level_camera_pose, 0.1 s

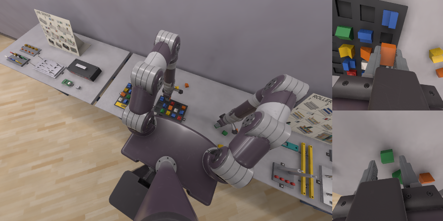R 408 826 209, 0 100 1, 90 -1 43, 48. L 19 806 423, 0 100 1, 42 -1 91, 29. Base. Camera 888, 0 93 36, 100 0 0
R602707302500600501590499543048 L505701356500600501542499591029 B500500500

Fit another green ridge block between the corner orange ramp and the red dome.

L503702355500600501541499591017
